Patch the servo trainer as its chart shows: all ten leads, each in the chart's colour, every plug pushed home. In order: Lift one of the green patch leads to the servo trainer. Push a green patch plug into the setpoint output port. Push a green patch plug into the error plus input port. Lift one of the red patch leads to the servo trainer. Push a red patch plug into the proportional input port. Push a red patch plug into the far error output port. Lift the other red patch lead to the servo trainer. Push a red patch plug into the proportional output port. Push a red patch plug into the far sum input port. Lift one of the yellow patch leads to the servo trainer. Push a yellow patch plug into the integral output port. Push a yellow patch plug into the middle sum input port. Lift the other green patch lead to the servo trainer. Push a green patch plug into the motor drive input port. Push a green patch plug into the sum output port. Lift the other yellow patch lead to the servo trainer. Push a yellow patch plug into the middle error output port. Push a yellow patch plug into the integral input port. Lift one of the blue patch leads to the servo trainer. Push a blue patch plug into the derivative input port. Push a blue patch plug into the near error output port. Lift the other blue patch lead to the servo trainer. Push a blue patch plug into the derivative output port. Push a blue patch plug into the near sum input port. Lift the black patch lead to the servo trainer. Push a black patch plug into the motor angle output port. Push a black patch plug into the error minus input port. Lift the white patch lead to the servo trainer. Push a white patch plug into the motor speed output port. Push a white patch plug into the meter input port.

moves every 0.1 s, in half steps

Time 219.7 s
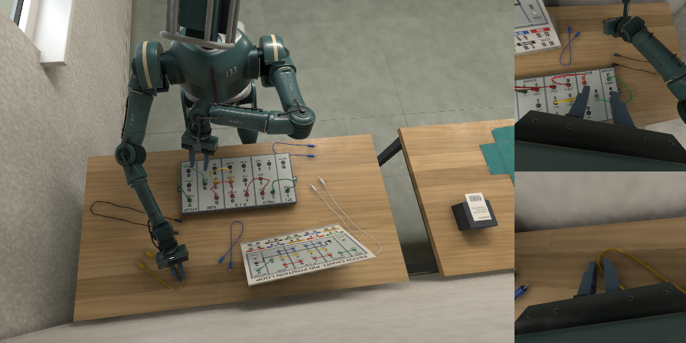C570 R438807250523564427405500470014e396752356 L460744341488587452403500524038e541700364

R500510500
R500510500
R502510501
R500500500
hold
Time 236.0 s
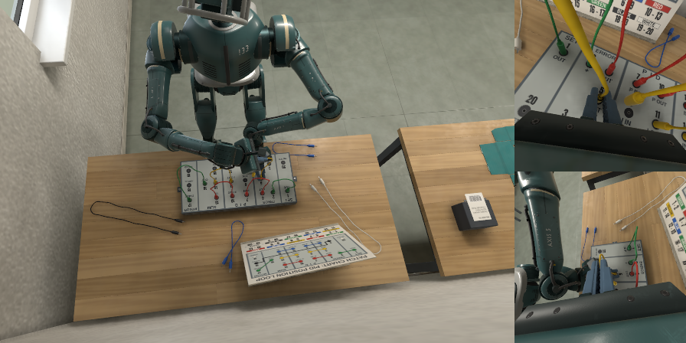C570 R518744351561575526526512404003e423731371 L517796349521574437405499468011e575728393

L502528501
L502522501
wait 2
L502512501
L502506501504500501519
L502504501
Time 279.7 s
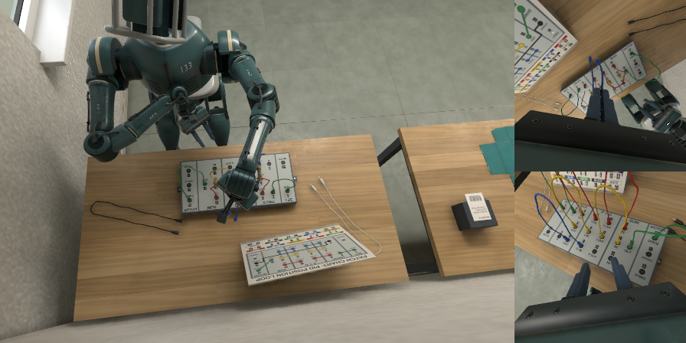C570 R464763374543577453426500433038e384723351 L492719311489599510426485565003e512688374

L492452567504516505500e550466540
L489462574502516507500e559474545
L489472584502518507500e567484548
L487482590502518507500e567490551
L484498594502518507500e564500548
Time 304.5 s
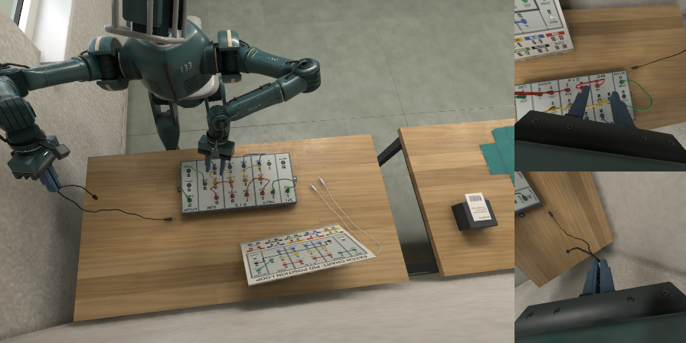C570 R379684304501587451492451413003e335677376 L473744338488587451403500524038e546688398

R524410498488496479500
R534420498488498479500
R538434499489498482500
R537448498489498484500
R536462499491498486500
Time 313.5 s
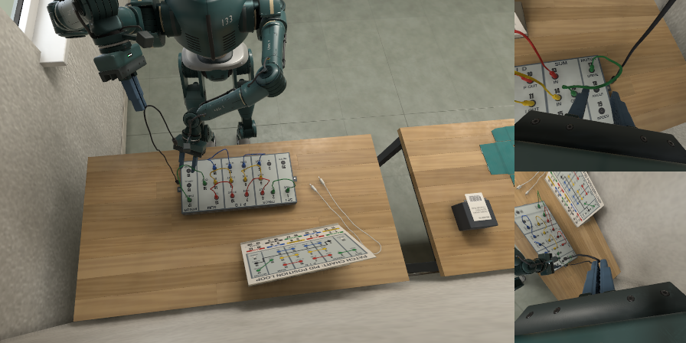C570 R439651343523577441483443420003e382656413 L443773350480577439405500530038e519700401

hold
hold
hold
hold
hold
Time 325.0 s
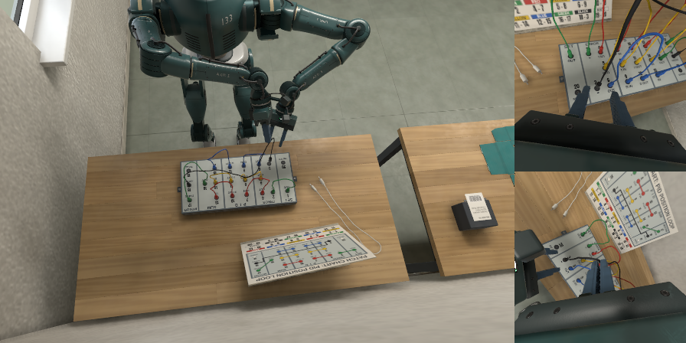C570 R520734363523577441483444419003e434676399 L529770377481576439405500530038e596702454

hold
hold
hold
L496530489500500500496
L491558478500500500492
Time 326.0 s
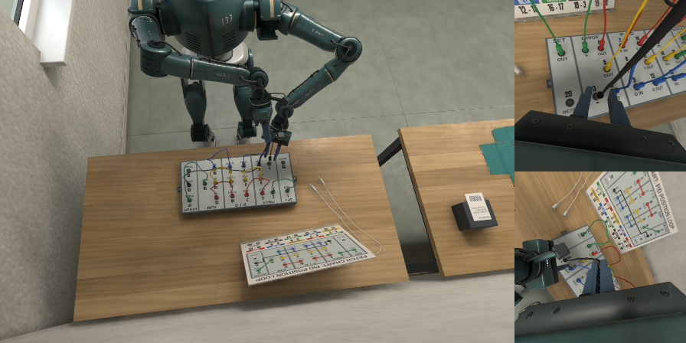C570 R520734364523577441483444419003e434676399 L526787368481577439405500530030e589709440

L498506493
hold
L500502500500500500470
hold
L500500500
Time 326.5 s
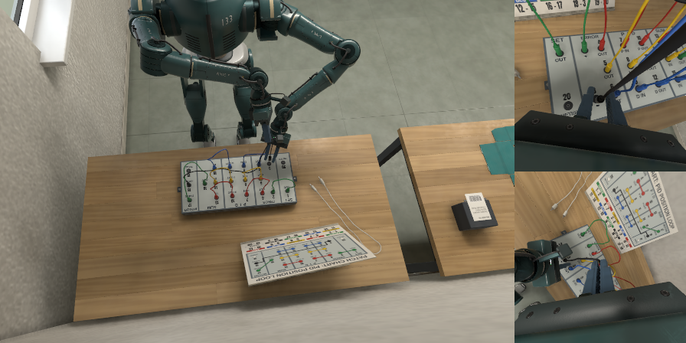C570 R520734363523577441483444419003e435675400 L525788367481577439405500530018e589710439

hold
hold
hold
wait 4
R502510491 L499512494
R500522483 L498522489
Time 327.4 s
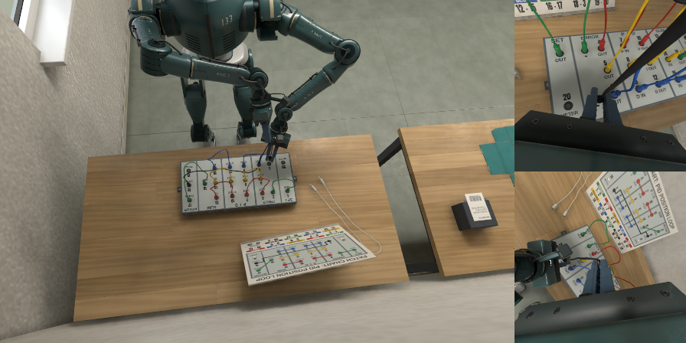C570 R520734363523577441483443419003e435676399 L525789367481577439405500530012e588710439

R501528478 L499524492503500500500
R501528478 L500522497
R503526480 L500520500500500500500
R503526480 L500516500
R501526478 L500510500
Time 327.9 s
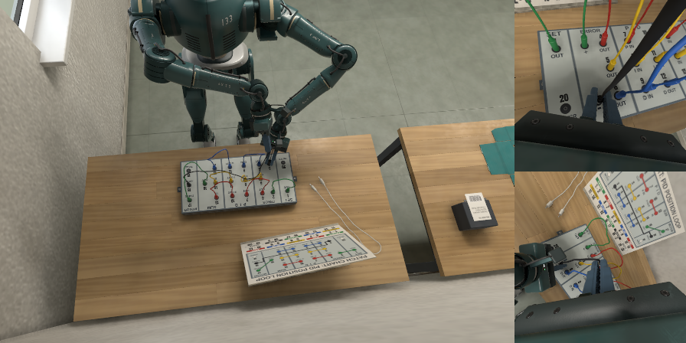C570 R521742357523577441483444419003e436681398 L525794365481577439405500530012e587713437

R500526480
R501516488
hold
hold
hold
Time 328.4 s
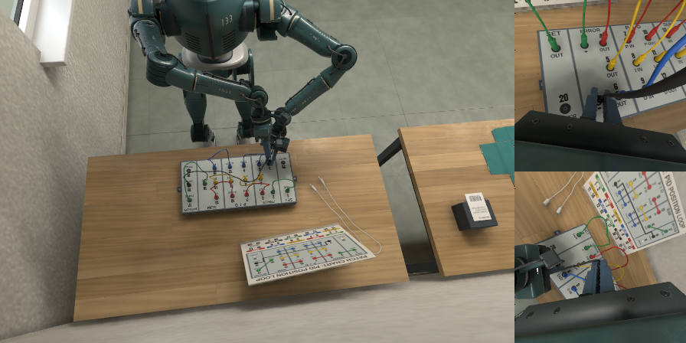C570 R521745355523577441483443419003e437684397 L525795365481577439405500530012e587713437

L500512500
L502522501
L502526501
L502530501
L502528501
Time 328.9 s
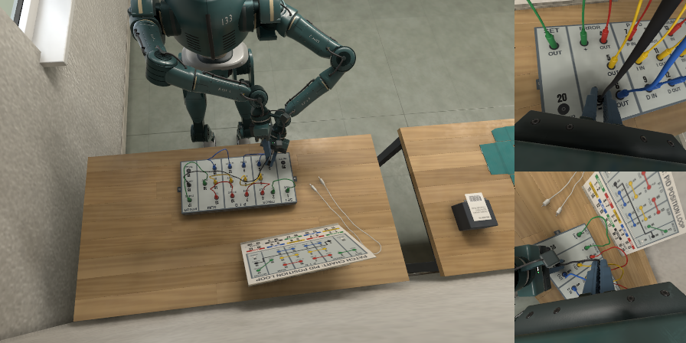C570 R521745355523577441483443419003e437684397 L525797365481576438405500531012e587716437

hold
hold
L503512502
R501502496500500500517 L503506502503500500518
L503504502
R500500500
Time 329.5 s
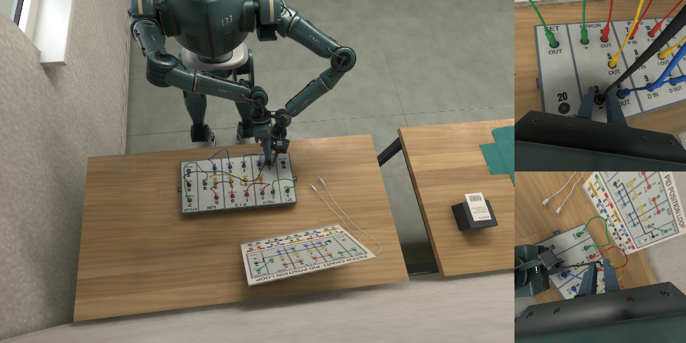C570 R521745354523577441483443419017e437684397 L526798366481577439405500531026e587716437

hold
R499496502 L499496502
R496486509 L501488508
R493474520500500500518 L507476518500500500484
R486460532e482464507 L511462528e518472523
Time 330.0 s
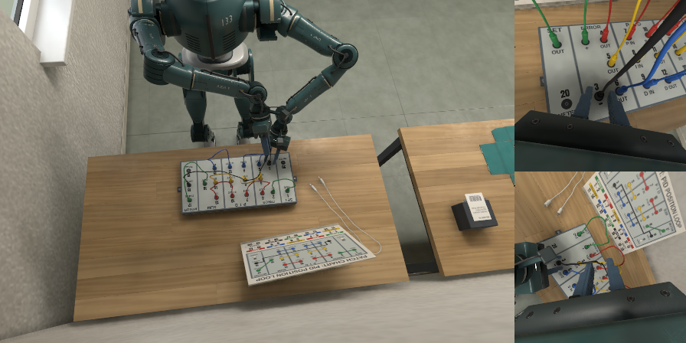C570 R520742356523577441483443419024e435682397 L526795367481577439405500531028e588714439

R478452539501502498500e474456508 L512450534503500500500
R458460536505508494500e456460502 L510436530504498498500
R438476529508516489500 L506426522507498498500
R414496518513526482500 L504416511508496499500
R398512508517532478500 L502410504510496497500
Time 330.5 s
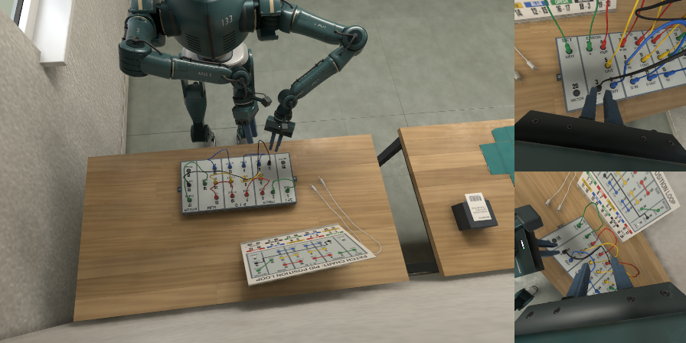C570 R504735365523579443465452419038e421673397 L529774374483580442404500528014e593703447

R391518505518534476500e393502489 L502406501511496496500
R390520507518536476500e394504498 L500406500511496496500
R390520507517536478500 L502404501511494496500
R390520507518536479500 L502408501510494497500
R388520508518538479500 L500424500508496499500
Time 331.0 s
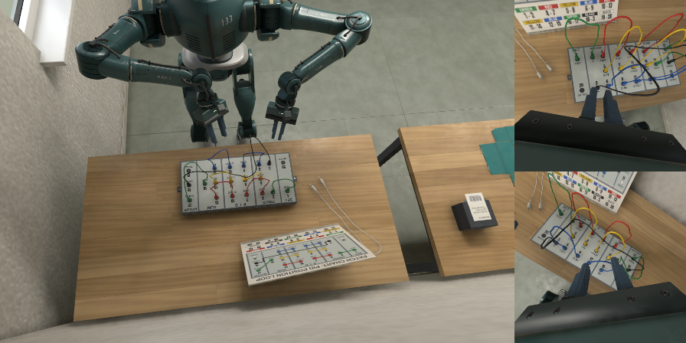C570 R474739367523583449432476430038e392676396 L529750375487585449403500524014e593691450

R388520508518538479500e390520530 L501446498507498498500
R390520507517538480500 L501470498
R395518506517536480500
R412516506516528485500
R438510506510520490500
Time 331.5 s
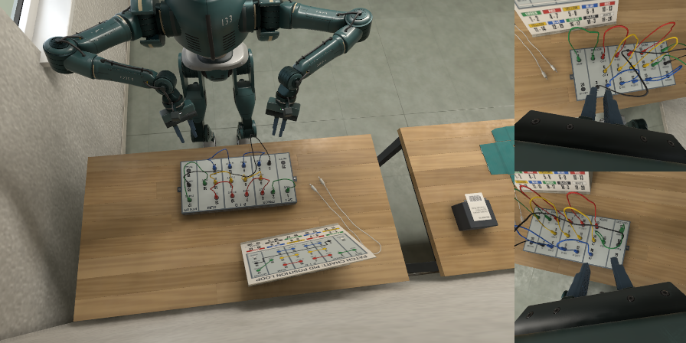C570 R449744369523586454413497451038e364683407 L529744375488587451403500524014e592688450

R470506503505512496500
R490504500
hold
hold
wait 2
B502502500
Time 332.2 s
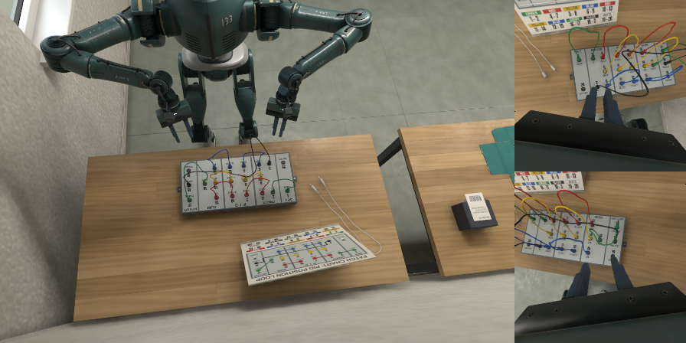C570 R445745369522587455410500456038e360685409 L529744375488586451403500524014e592688450

B507509500
B514517500
B519523500
R504500498 B520525500
B517521500
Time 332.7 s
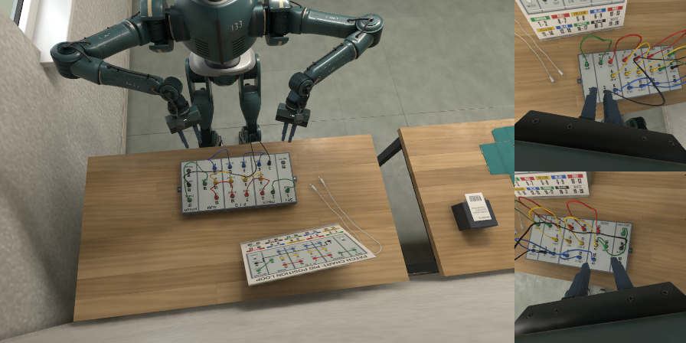C570 R455745363522587455410500456038e370685402 L539744368488587451403500524014e602688443

B511514500
hold
hold
hold
hold
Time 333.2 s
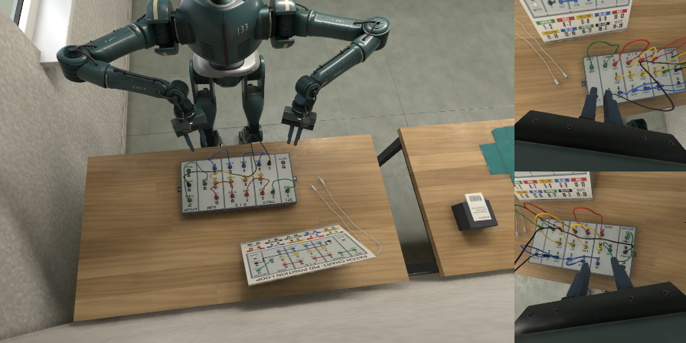C570 R458744361522587455410500456038e374684400 L542744366488586451403500524014e605688441

hold
hold
hold
L514510488500496500500
R501500498 L532524474498490499500
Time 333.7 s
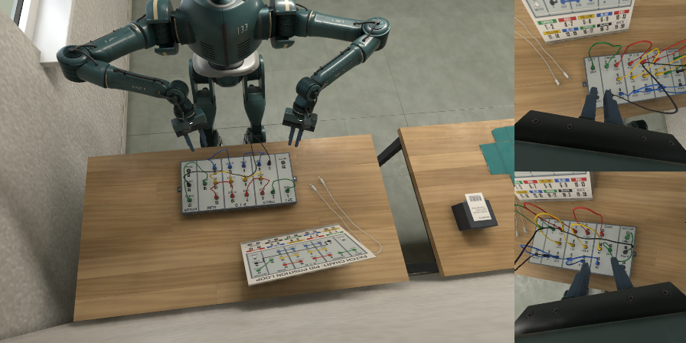C570 R458744360522587455410500456038e374685400 L543745365489586451403500523014e605688441

R502500497 L550540460497484498500
L562548451497480498500
L568552446496480499500
L571552446496478499500
L571552446494478498500e495512484
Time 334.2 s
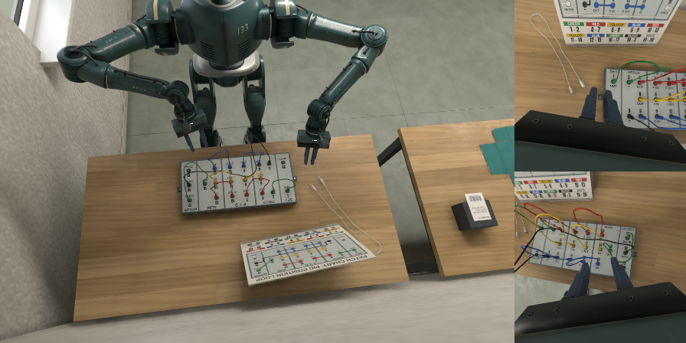C570 R459744360522587455410500456038e374684400 L560757353499585448400502505014e606694438

L569550445494480498500
L571550443492480497500
L569552445491478498500
L568552446493478500500
L569552445493480500500
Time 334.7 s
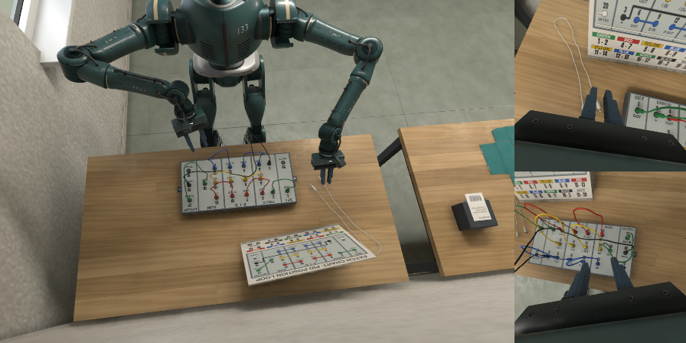C570 R459744360522587455410500456038e374685400 L581773336512582444401503484014e603699432

L569550442490480500500
L568550443488480499500e476526462
L569552445490478500500
L567550445490480500500
L557552451490484500500
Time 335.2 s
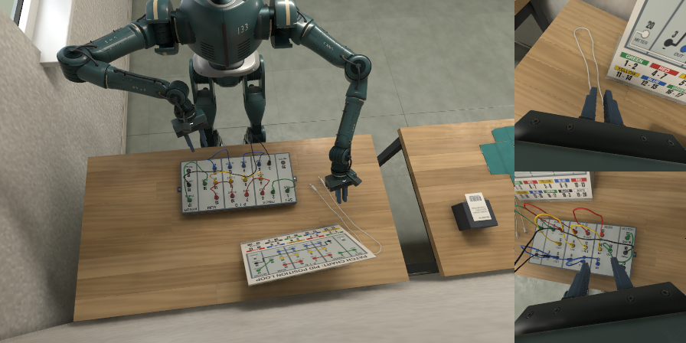C570 R459744360522587455410500456038e374684400 L600787322523577440406501466014e596708421

L547554461491486498500
L532558474493490500500
L516556485
L506548492
L500534497500498500500
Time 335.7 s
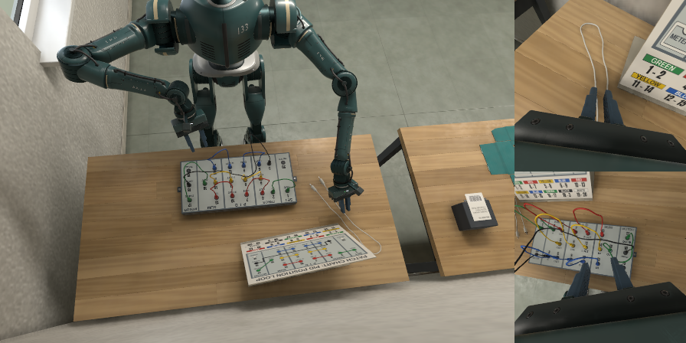C570 R459744360522587455410500456038e374684400 L606800317527574439408500460014e588720414

L498518499
L500506500
hold
hold
L498502499
L500506500
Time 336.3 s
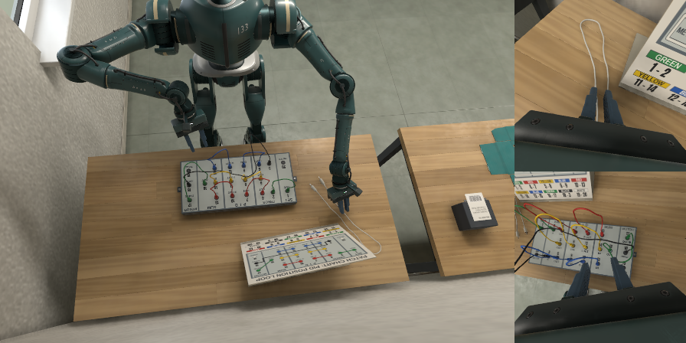C570 R459744360522587455410500456038e374684400 L606803317527574439409500460014e586722414

L500510500499500502500
L500510500
L497512500
L499512502
L502510501
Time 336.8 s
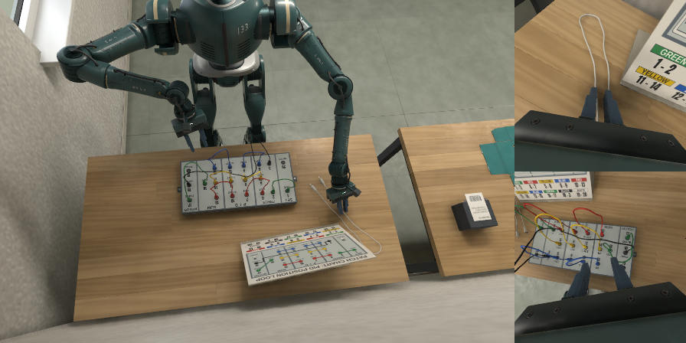C570 R459744360522587455410500456038e374684400 L606806317527574439409500459014e585724413

L502508501
L500510500
L498510499
L498510499
L500508500
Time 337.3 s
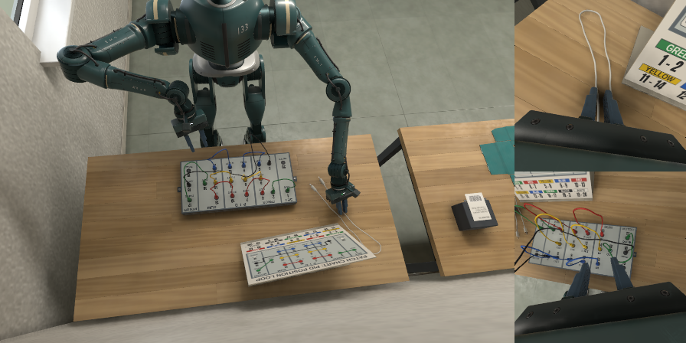C570 R459744360522587455410500456038e374684400 L606808317527574439409500460014e584726413

L500508500
L500510500
L500500500
hold
hold
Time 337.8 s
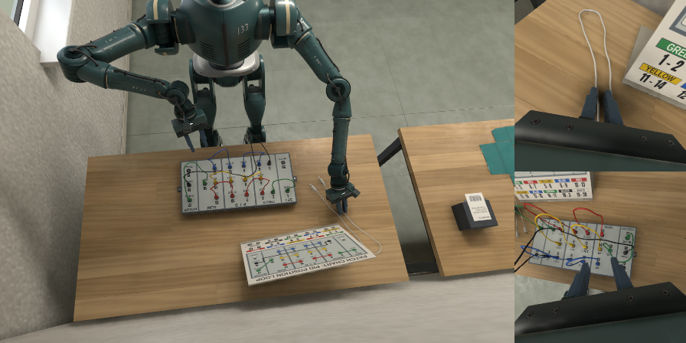C570 R459744360522587455410500456038e374684400 L606808317527574439409500460014e584726413

hold
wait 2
L500500500499500502493
hold
hold
L500500500500500500497
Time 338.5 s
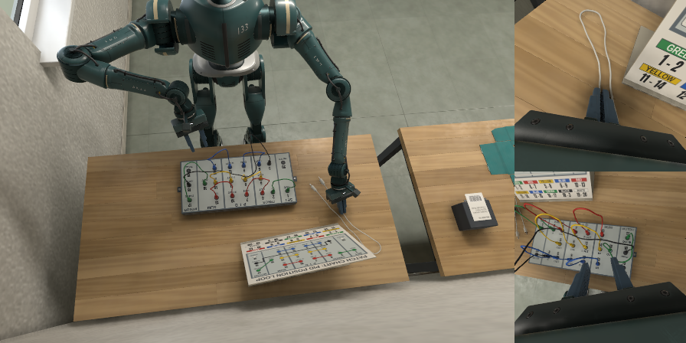C570 R459744360522587455410500456038e374684400 L606808317526574438409499459002e584727413

hold
L500500500500500500505
hold
hold
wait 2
L499494502
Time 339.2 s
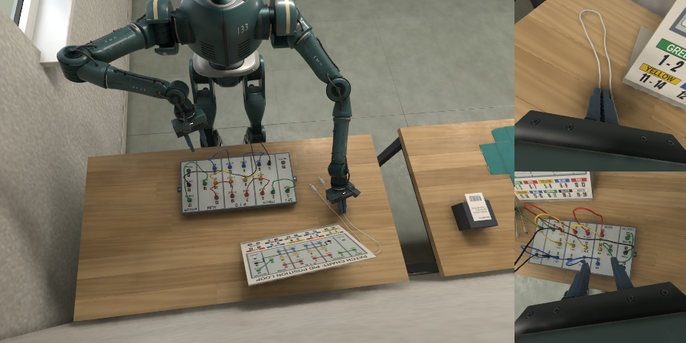C570 R459744360522587455410500456038e374684400 L606808317526574438409499459003e584727413

L496488502501502498500
L495478504501504498500
L494472505
L494464508502504501500
L490458507502506501500
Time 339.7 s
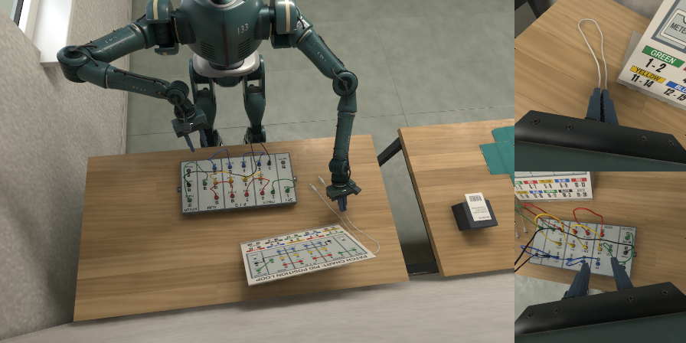C570 R459744360522587455410500456038e374684400 L604801318525575438407499462003e588722416

L488450509503508500500
L487444510504508501500
L487434510503508502500e526452519
L483428512503510502500
L482422514504510501500
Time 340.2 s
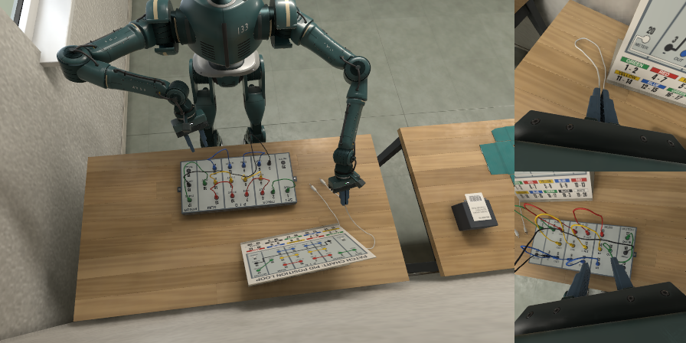C570 R459744360522587455410500456038e374684400 L600784321519577438405499470003e596710421

L481416516504512501500
L478406516504514501500
L477398518504514501500e520454533
L477398518503514502500e515456526
L477398518503514502500
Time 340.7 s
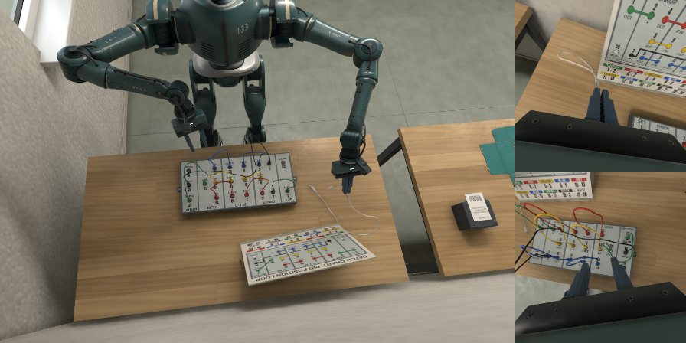C570 R459744360522587455410500456038e374684400 L594758326510579439402499482003e602699430

L477396518503514502500
L477396518504514501500
L477396518504514501500
L476396519503514502500e502468517
L477396518503514502500e497464510
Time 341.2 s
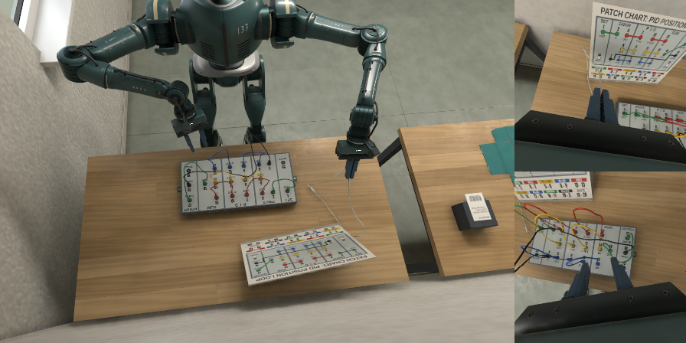C570 R459744360522587455410500456038e374684400 L588732331502580440400498494003e604690436

L477396518502514501500e496466509
L475398516502514501500e494468505
L477396518500514503500e492468501
L477394518500514503500e488466499
L476396519502516501500e485466494
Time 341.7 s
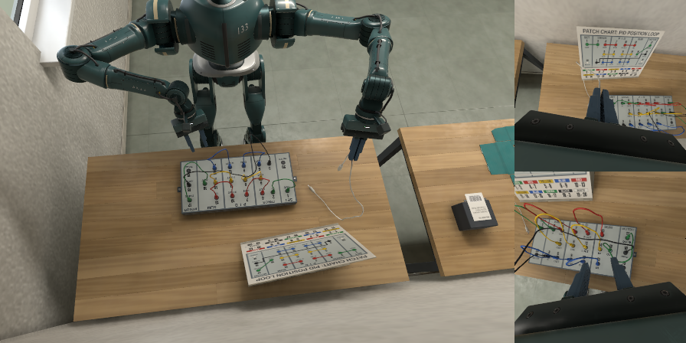C570 R459744360522587455410500456038e374684400 L581701336492581442400496509003e602681437

L477398518502516501500e480464490
L478398516500514503500e476460489
L479398514500514503500
L480398517500514503500
L482402521499514502500
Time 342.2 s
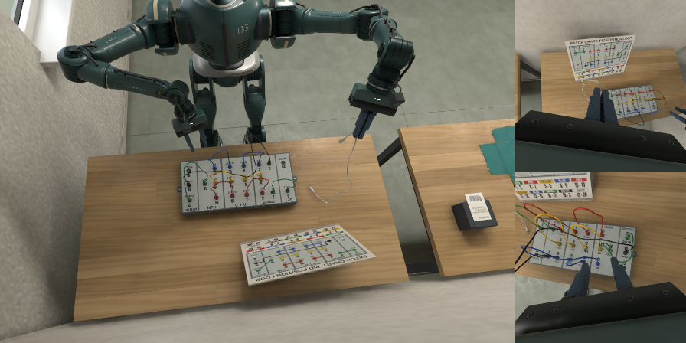C570 R459744360522587455410500456038e374684400 L575674341482581444403494523003e595671434

L482408527499514502500
L480412533499514502500
L479418537499514502500e475460506
L479422544498514503500e480462513
L480426553498514503500
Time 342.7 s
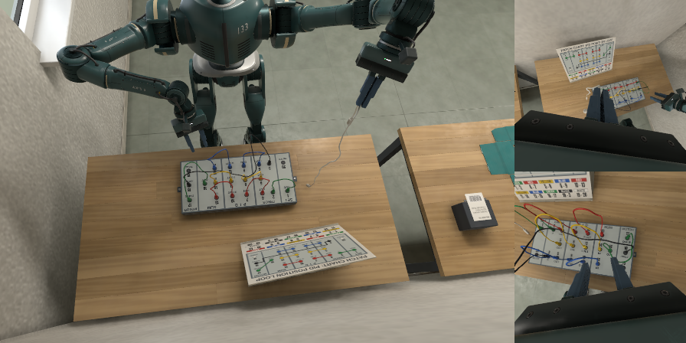C570 R459744360522587455410500456038e374684400 L570651351473579445407493536003e588661434

L479432557498514503500
L478438559498512503500
L474444561496514502500
L469452561496514502500
L461460561498514503500
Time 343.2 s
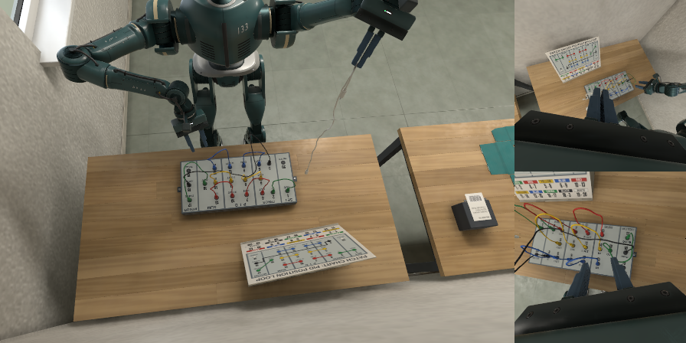C570 R459744360522587455410500456038e374684400 L562636368464577447413492548003e586655439

L454466558498514503500e502488524
L446474555496514502500e504490525
L440480553496514502500
L433484545495514504500
L429486537496514505500
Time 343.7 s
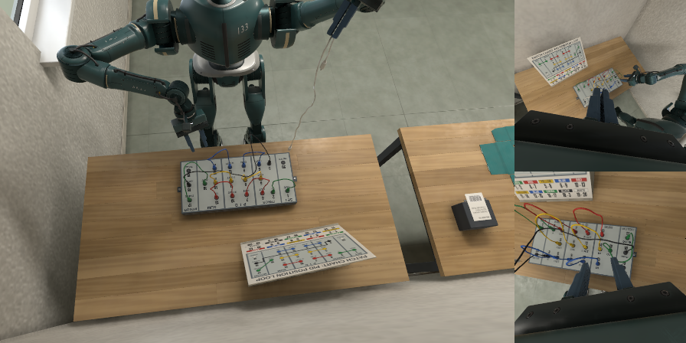C570 R459744360522587455410500456038e374684400 L546630382455573449420492559003e587654444

L421488531496514505500
L420490522495512504500
L449494511496508502500
hold
hold
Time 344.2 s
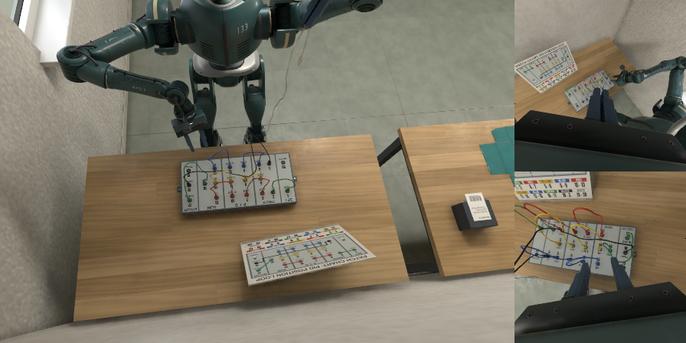C570 R459744360522587455410500456038e374684400 L533628386450571450424493565003e586652443

hold
hold
hold
hold
L459498501499506502500e490490500
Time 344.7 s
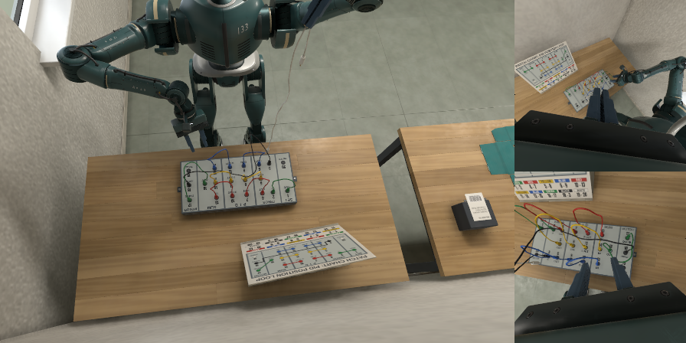C570 R459744360522587455410500456038e374684400 L533628385450571450425492565003e586652443

L418498503496510502500e478484493
L394498498493512502500e470484483
L390500492492514504500e465484476
L393500489494514505500e461484473
L393500489494512505500e456484472
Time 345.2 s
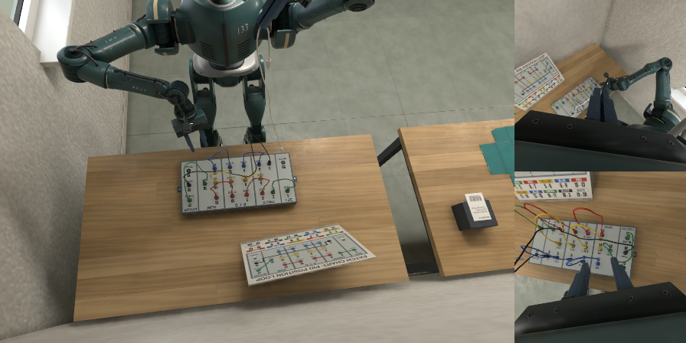C570 R459744360522587455410500456038e374684400 L505627384442567453433494574003e577648438

L390500490492512504500e452484471
L390502487492512504500e449484471
L396502482492512504500e446488472
L400502477492512504500e445492471
L401504472491512506500e441496468
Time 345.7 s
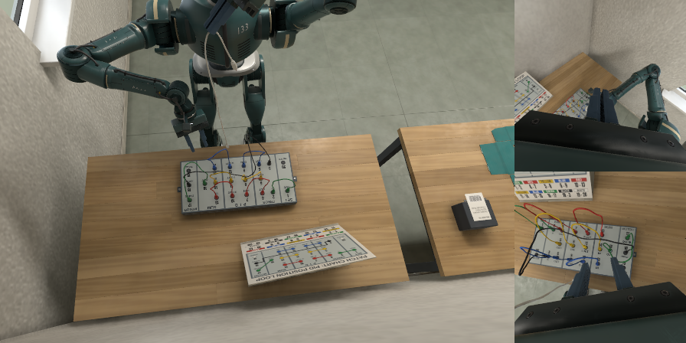C570 R459744360522587455410500456038e374684400 L476628379435561455442498581003e563644431

R497502500 L404506468491512506500e440498470
R488512503498496499500 L413506466491512506500
R474524508497492498500 L420506467492510504500
R455540513495486494500 L427506467492508504500
R442552517493482492500 L435506471492508504500
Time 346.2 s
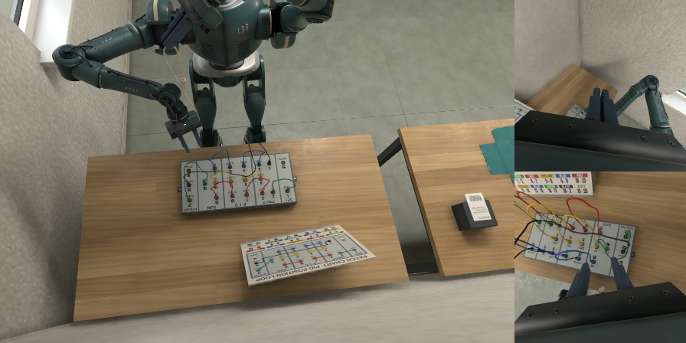C570 R452751362528585454414501449038e367689405 L454629370429556457450502586003e546645422

R438558519490480493500 L442506471495508504500
R438558519490480493500 L449504471495506504500e454506488
R438556519490482493500 L459506471495504504500e462506491
R440556517490482493500 L466504475495504504500
R457554507492486494500 L474506475496504502500
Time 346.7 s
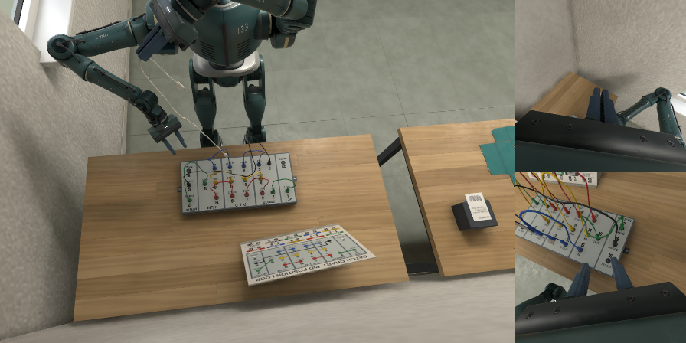C570 R435766366541578453424501435038e351702427 L442631363425552459454505589003e534647418

R474550498495490496500 L479504474496504502500
R493540492 L486504479
R506526489 L491504486
R508512493
R502502497 L498500499499500502500
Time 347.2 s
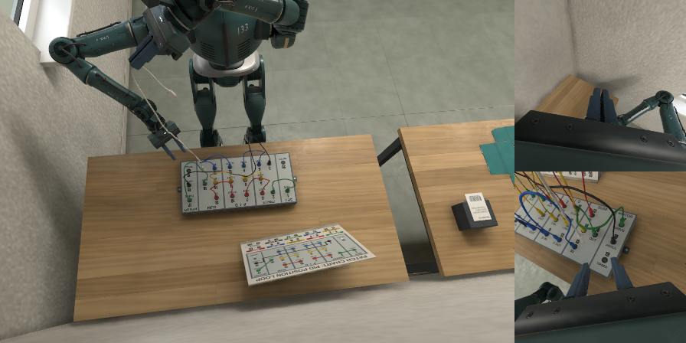C570 R434774365543577453426500432038e350705427 L439632359424551459456506589003e528649417

hold
hold
hold
hold
hold
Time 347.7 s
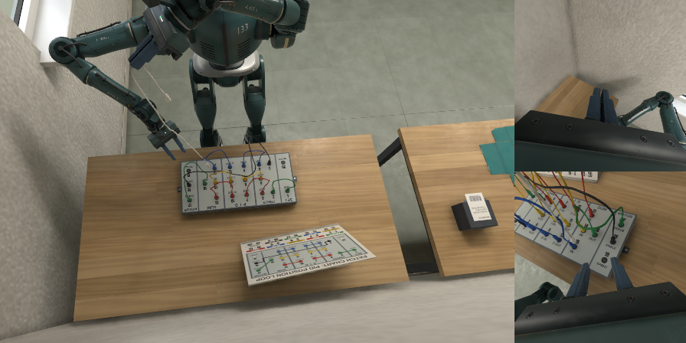C570 R434774365543577453426500433038e350705427 L439632359424551459456506589003e529650416

hold
hold
hold
hold
hold
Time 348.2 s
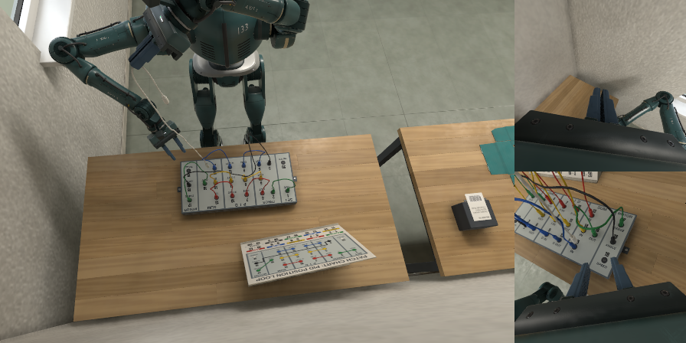C570 R434774365543577453426500433038e350705427 L439632359424551459456506589003e529650416

hold
hold
hold
hold
hold
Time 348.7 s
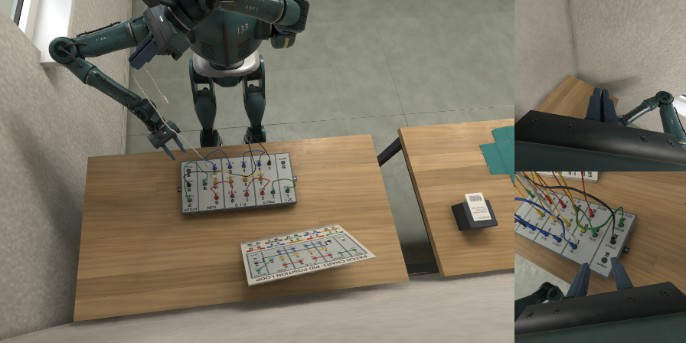C570 R434774365543577453426500433038e350705427 L439632359424551459456506589003e529650416

L506500499
L514498498
L522498497
L527498498
L534496498
